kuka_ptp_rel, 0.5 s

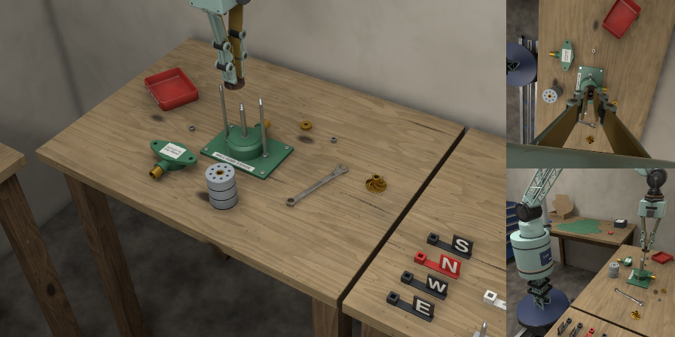R joints -2 38 90 0 52 91, 865 27 215, 0 1 -100, 100 0 0, 15. Torso joints 145. Camera -50 -753 997, 58 48 -66, 58 -81 -8

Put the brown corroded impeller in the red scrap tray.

PTP_REL {A1 -6.90, A2 2.80, A3 -7.86, A4 0.02, A5 5.03, A6 6.90}
GRIP(0.0)
